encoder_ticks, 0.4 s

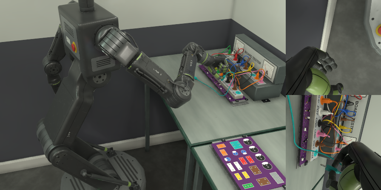R joints 40 34 -46 101 -4 -85 2, 574 -299 935, 22 -76 -61, 95 31 -5, 1, tips 18 34 106, 19 56 108, 6 45 63, -10 43 56, -22 42 51. L joints -33 11 -1 43 10 -29 37, -161 304 439, -69 -32 -65, -40 -58 71, 36, tips 15 -21 124, 21 -72 126, 4 -73 125, -12 -73 122, -27 -75 109. Torso joints 447. Base. Camera -390 -1177 1668, 41 72 -55, 87 -50 -1
2502,2436,1530,3198,2003,1077,2068,1,18,34,106,19,56,108,6,45,63,-10,43,56,-22,42,51,1674,2171,2032,2540,2156,1723,2472,36,15,-21,124,21,-72,126,4,-73,125,-12,-73,122,-27,-75,109,447,0,0,2048

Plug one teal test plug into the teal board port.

2539,2418,1472,3012,1867,1270,2064,0,19,44,102,20,47,103,6,45,63,-10,43,56,-21,41,51,1674,2171,2032,2540,2156,1723,2472,37,15,-21,125,21,-72,126,4,-73,125,-12,-73,122,-27,-76,110,447,0,0,2048
